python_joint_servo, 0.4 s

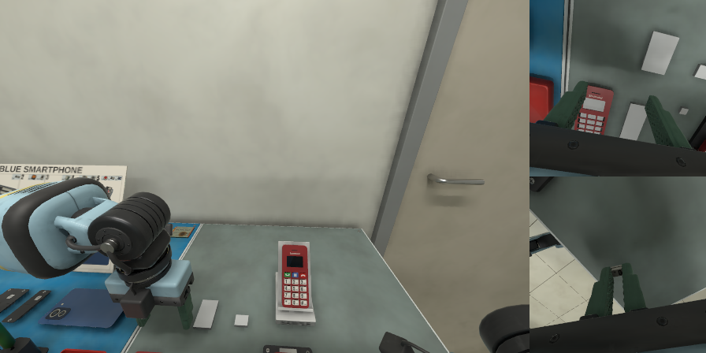R joints 139 40 -99 135 99 -83 7, 360 -138 56, 0 0 -100, 100 -6 0, 13. L joints 144 70 -101 140 -79 90 -92, 353 279 73, 0 0 -100, 33 -95 0, 72. Torso joints 299. Base. Head 22 22. Camera 233 35 435, 86 35 -38, 37 -93 0
right.servo_j([2.429, 0.701, -1.725, 2.352, 1.726, -1.446, 0.119])
right.gripper.move(0.013)
left.servo_j([2.517, 1.221, -1.758, 2.436, -1.380, 1.579, -1.607])
left.gripper.move(0.072)
torso.move(0.299)
base.move(0.000, 0.000, 0.000)
head.move(0.383, 0.385)

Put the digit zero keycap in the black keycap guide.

right.servo_j([2.398, 0.626, -1.697, 2.341, 1.719, -1.445, -0.100])
right.gripper.move(0.010)
left.servo_j([2.512, 1.221, -1.762, 2.436, -1.386, 1.575, -1.607])
torso.move(0.301)
